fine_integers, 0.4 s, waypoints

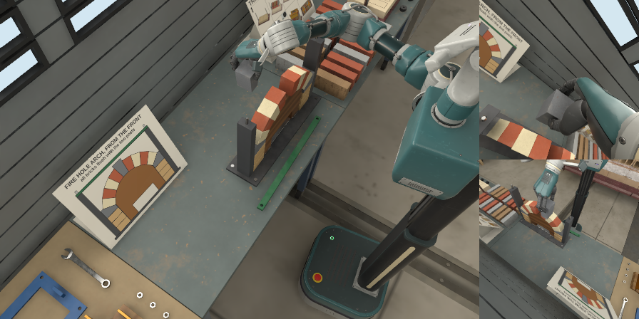R 608 -73 424, 0 -8 -100, 99 -13 1, 50, tips 16 15 124, 24 80 125, 7 80 125, -10 43 56, -22 42 51. Base. Camera 263 738 1369, 21 -47 -86, -91 -42 1
60797,-7348,42396,23164,20251,-785,4965,1567,1517,12431,2424,7973,12514,721,7992,12517,-1049,4264,5585,-2195,4187,5095,0,0,0

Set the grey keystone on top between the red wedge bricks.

54536,-15713,41596,23729,20247,-154,3479,1915,5431,11220,2226,5851,12108,617,5959,11918,-1071,4289,5554,-2121,4105,5148,-3,4,0
